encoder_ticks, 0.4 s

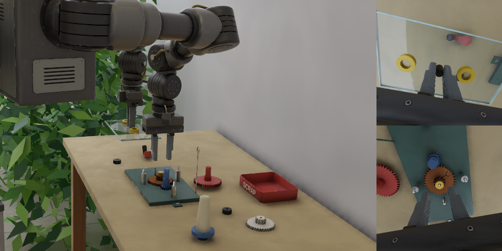R joints 87 -5 -115 93 -65 -4 112, 434 13 94, 0 0 -100, -97 24 0, 32. L joints 95 38 -125 101 -58 -2 -43, 499 313 109, 0 0 -100, -25 -97 0, 13. Torso joints 843. Base. Camera -437 -1348 627, 56 79 -26, 82 -56 5
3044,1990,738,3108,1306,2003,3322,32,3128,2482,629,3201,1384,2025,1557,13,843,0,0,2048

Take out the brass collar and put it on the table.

2991,1981,709,3055,1333,1974,3283,32,3129,2483,629,3202,1384,2025,1558,0,843,0,0,2048
